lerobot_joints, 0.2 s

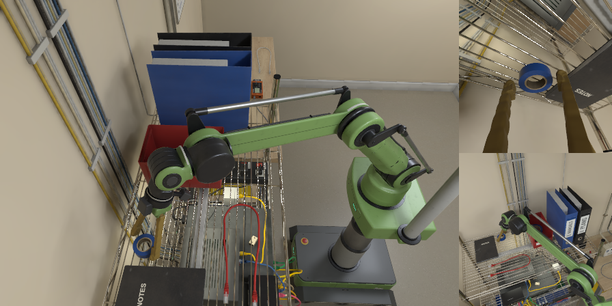R joints -26 41 79 9 65 -21, 927 465 1403, 31 31 -90, -71 71 0, 77. Torso joints 352. Camera 687 819 2223, 3 -63 -77, -100 -4 0
{"j1.pos": -26.0, "j2.pos": 41.0, "j3.pos": 78.9, "j4.pos": 8.5, "j5.pos": 64.5, "j6.pos": -21.1, "grip.pos": 80, "t1.pos": 352.5}

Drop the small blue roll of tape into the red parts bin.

{"j1.pos": -26.1, "j2.pos": 41.0, "j3.pos": 78.9, "j4.pos": 8.5, "j5.pos": 64.5, "j6.pos": -21.1, "grip.pos": 38, "t1.pos": 352.5}
